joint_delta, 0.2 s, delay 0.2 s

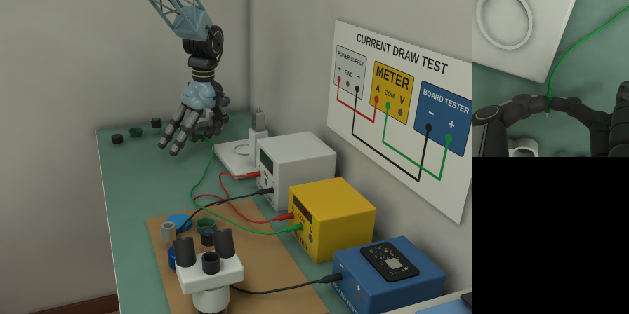R joints 5 66 19 70 -21 49 -155, 873 81 794, -4 3 -100, -99 13 4, 3, tips 0 -17 156, 30 116 164, 0 9 159, -30 115 165. Torso joints 549. Camera 102 -793 1321, 64 62 -45, 69 -72 -1

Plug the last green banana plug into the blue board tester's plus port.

R505479496530501477517497t500518489i500502498m500472480r500502498
